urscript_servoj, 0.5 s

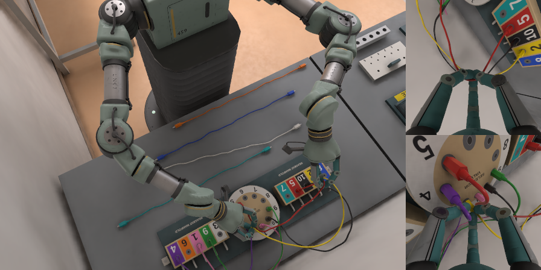R joints 85 30 -101 63 114 -34 -8, 747 -139 901, 55 49 -68, 52 43 73, 7, tips 0 -15 147, 8 5 143, -9 4 143. L joints 90 24 -85 81 75 -75 73, 738 86 1030, 71 -14 -69, -67 14 -72, 0, tips 0 5 147, 5 -3 146, -5 -3 147. Torso joints 343. Base. Camera 716 -299 1868, -30 17 -94, 48 88 0
servoj([1.4834, 0.5304, -1.7677, 1.1053, 1.9901, -0.5889, -0.1312]) # right
rq_move(243) # right
set_thumb([0.000, -0.015, 0.147]) # right
set_index([0.008, 0.005, 0.143]) # right
set_middle([-0.009, 0.004, 0.143]) # right
servoj([1.5772, 0.4132, -1.4843, 1.4097, 1.3024, -1.3107, 1.2827]) # left
rq_move(255) # left
set_thumb([0.000, 0.005, 0.147]) # left
set_index([0.005, -0.003, 0.146]) # left
set_middle([-0.005, -0.003, 0.147]) # left
set_torso([0.343])
set_base([0.000, 0.000, 0.0000])

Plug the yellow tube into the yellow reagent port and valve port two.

servoj([1.4851, 0.5317, -1.7699, 1.1092, 1.9869, -0.5864, -0.1273]) # right
rq_move(255) # right
set_thumb([0.000, -0.014, 0.146]) # right
set_index([-0.002, 0.003, 0.138]) # right
set_middle([0.001, 0.003, 0.138]) # right
servoj([1.5724, 0.4572, -1.4807, 1.4514, 1.3032, -1.3121, 1.2786]) # left
rq_move(160) # left
set_thumb([0.000, -0.029, 0.119]) # left
set_index([-0.031, 0.018, 0.106]) # left
set_middle([0.034, 0.019, 0.103]) # left
set_base([0.000, 0.000, 0.0003])
